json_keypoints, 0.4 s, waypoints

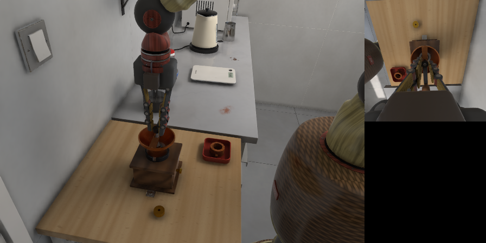R 567 20 187, 0 0 -100, 100 -8 0, 19. Camera 465 588 608, 5 -81 -58, -99 -9 4
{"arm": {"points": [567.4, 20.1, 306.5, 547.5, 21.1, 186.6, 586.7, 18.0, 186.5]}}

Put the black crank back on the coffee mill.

{"arm": {"points": [567.4, 20.7, 298.7, 550.4, 21.4, 178.7, 583.8, 18.7, 178.7]}}
